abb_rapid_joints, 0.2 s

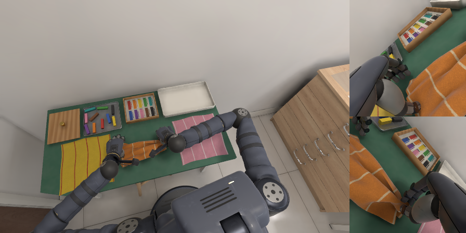R joints 79 17 -88 119 -136 92 -94, 437 45 40, 0 -1 -100, 97 24 0, 2, tips 15 38 124, 21 54 126, 4 57 125, -13 50 121, -28 52 109. L joints 35 74 -50 137 30 -60 60, 462 248 23, 22 -4 -98, -96 15 -22, 57, tips 15 -11 125, 21 -82 125, 4 -83 125, -13 -83 122, -28 -85 109. Torso joints 535. Base. Camera 110 106 924, 45 -16 -88, -28 -96 3
T_ROB_R: MoveAbsJ [79.2,16.7,-87.9,119.3,-136.4,92.4,-94.2], vmax, fine, tool0;
T_ROB_R: g_MoveTo 2.4;
T_ROB_R: Set_thumb [15.5,38.1,123.9];
T_ROB_R: Set_index [20.9,54.3,125.6];
T_ROB_R: Set_middle [3.9,56.9,125.2];
T_ROB_R: Set_ring [-12.7,50.2,121.4];
T_ROB_R: Set_little [-27.9,51.9,108.8];
T_ROB_L: MoveAbsJ [34.6,73.9,-49.6,136.6,29.8,-59.7,60.1], vmax, fine, tool0;
T_ROB_L: g_MoveTo 56.6;
T_ROB_L: Set_thumb [14.9,-10.9,124.6];
T_ROB_L: Set_index [21.1,-82.4,125.3];
T_ROB_L: Set_middle [4.2,-82.6,125.2];
T_ROB_L: Set_ring [-12.7,-82.8,121.9];
T_ROB_L: Set_little [-27.7,-84.9,109.3];
Set_torso [534.9];
Set_base [0.0,0.0,0.0];

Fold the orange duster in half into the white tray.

T_ROB_R: MoveAbsJ [79.2,16.6,-87.9,119.2,-136.4,92.3,-94.3], vmax, fine, tool0;
T_ROB_R: g_MoveTo 0.7;
T_ROB_R: Set_thumb [15.4,38.9,123.7];
T_ROB_R: Set_index [20.6,52.6,124.5];
T_ROB_R: Set_ring [-12.7,50.9,121.4];
T_ROB_R: Set_little [-27.8,51.8,108.8];
T_ROB_L: MoveAbsJ [33.8,73.8,-49.9,136.2,28.0,-58.7,60.7], vmax, fine, tool0;
T_ROB_L: g_MoveTo 45.0;
T_ROB_L: Set_thumb [14.9,-22.9,123.6];
T_ROB_L: Set_index [21.1,-82.6,125.3];
T_ROB_L: Set_middle [4.2,-82.4,125.2];
T_ROB_L: Set_ring [-12.6,-82.4,121.9];
T_ROB_L: Set_little [-27.6,-84.0,109.3];
Set_base [0.1,0.0,0.0];
